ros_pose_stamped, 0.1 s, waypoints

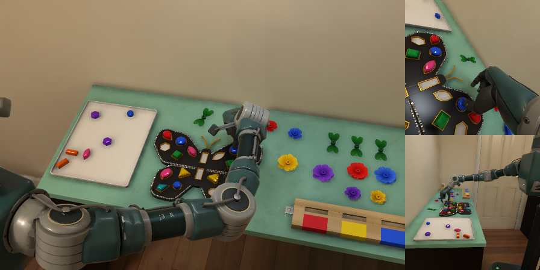R 671 -231 821, 2 1 -100, 71 71 2, 22, tips 15 20 124, 15 73 125, 7 43 73, -10 40 66, -22 39 59. Base. Camera -218 -618 1967, 57 31 -76, 44 -90 -4
pose: {position: {x: 0.6715, y: -0.2315, z: 0.8212}, orientation: {x: 0.383, y: 0.924, z: 0.009, w: 0.008}}
gripper: {position: 0.0224}
thumb: {thumb_x: 0.0155, thumb_y: 0.0203, thumb_z: 0.1240}
index: {index_x: 0.0148, index_y: 0.0725, index_z: 0.1254}
middle: {middle_x: 0.0067, middle_y: 0.0430, middle_z: 0.0735}
ring: {ring_x: -0.0100, ring_y: 0.0404, ring_z: 0.0656}
little: {little_x: -0.0217, little_y: 0.0389, little_z: 0.0594}
base: {forward: 0.0000, left: 0.0000, turn_left: 0.000}

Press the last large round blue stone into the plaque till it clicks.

pose: {position: {x: 0.6698, y: -0.2307, z: 0.8244}, orientation: {x: 0.387, y: 0.922, z: 0.017, w: 0.008}}
gripper: {position: 0.0169}
thumb: {thumb_x: 0.0155, thumb_y: 0.0253, thumb_z: 0.1240}
index: {index_x: 0.0158, index_y: 0.0665, index_z: 0.1244}
middle: {middle_x: 0.0067, middle_y: 0.0439, middle_z: 0.0731}
ring: {ring_x: -0.0101, ring_y: 0.0404, ring_z: 0.0647}
little: {little_x: -0.0207, little_y: 0.0389, little_z: 0.0584}
base: {forward: 0.0001, left: -0.0001, turn_left: 0.000}
